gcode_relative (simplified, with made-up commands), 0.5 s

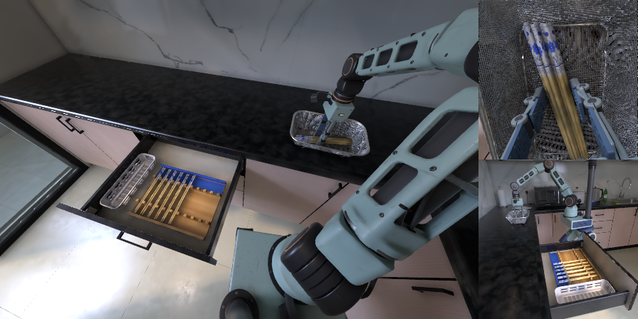R 509 -126 854, -2 1 -100, 100 4 -2, 41. Base. Camera -8 145 1349, 58 8 -81, 14 -99 0

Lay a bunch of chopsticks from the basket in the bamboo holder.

G91 G1 X0.0 Y0.0 Z1.0 A0.0 B0.0 C0.0 S0.0
